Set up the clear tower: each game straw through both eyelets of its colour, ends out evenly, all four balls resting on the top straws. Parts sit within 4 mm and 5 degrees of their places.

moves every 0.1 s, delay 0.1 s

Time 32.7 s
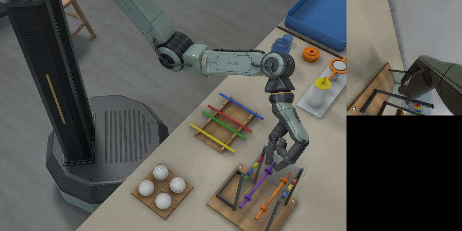C553 R566753398454570446577501436003t519540649i521571651m508552585r487549576e498739489

Rt500501500i500502499m500500503r500499503
Ri500500499r500499503
Rm500500502r500500502
Rm500500502
Rr500500501
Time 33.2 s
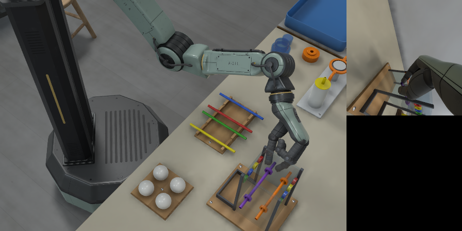C553 R566753398454570446577501436002t519541649i521572650m508552589r487548579e498739489

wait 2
R510500513
R517500525500498500500
R508501531500493501500
R492503531500487501500
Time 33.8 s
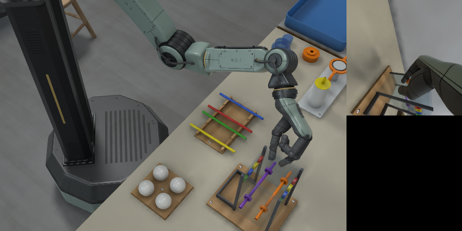C553 R570753403455570445578501437002t519541649i521572650m508552590r487548580e500739491

R479505526500483501500
R472504521500482502500
R470504519500482502500
R471505518501483502500
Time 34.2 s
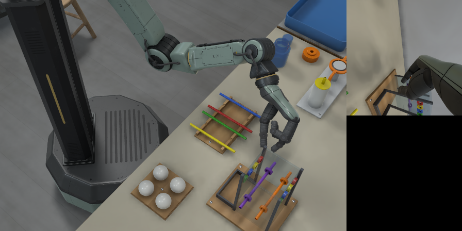C553 R563755415468569435590503457002t519541649i521572650m508552590r487548580e487751499

R471505519500483502500
R471504520500482502500
R472504521500482502500
R474504522500482502500
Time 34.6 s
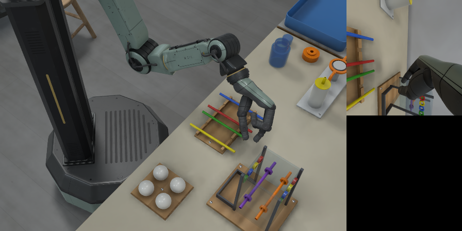C553 R551756423485568428599505484002t519541649i521572650m508552590r487548580e470760505

R475505524500482503500
R476505525501482503500
R477504525501482502500
R478504526500482502500
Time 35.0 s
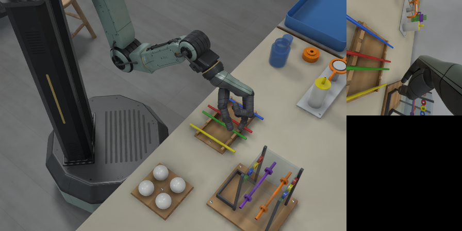C553 R540758435506568427598508515002t519541649i521572650m508552590r487548580e453765514

R479505529500482502500
R481504530501482502500
R482504531501482502500
R483504531500482502500
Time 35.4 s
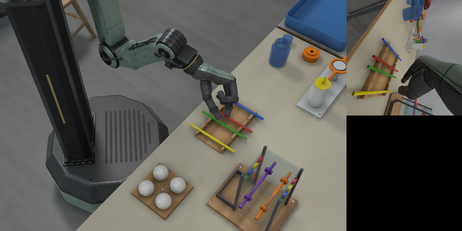C553 R532760449524568431590510542002t519541649i521572650m508552590r487548580e444767521

R484505532500482502500
R484506532501482502500
R485512530501483502500
R489518525500484502500
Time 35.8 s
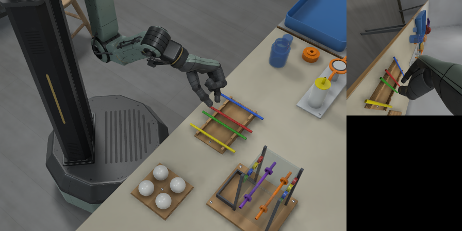C553 R527762461539569438577512562002t519541649i521572650m508552590r487548580e438767526

R496524514500489502500
R501526504
R502517500
hold
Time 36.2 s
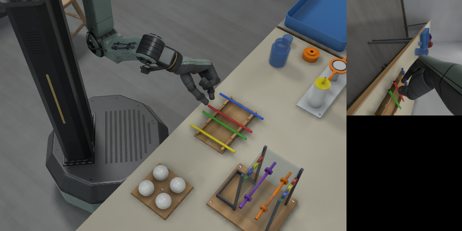C553 R525771469547569445566514574002t519541649i521572650m508552590r487548580e433767532

hold
hold
R502505498
R504511497
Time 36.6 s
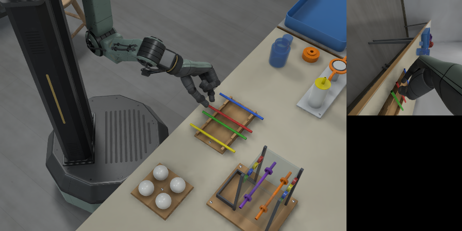C553 R525774468546570445566514574002t519541649i521572650m508552590r487548580e433767533

R504513497
R503511498
R501506499
R500502500
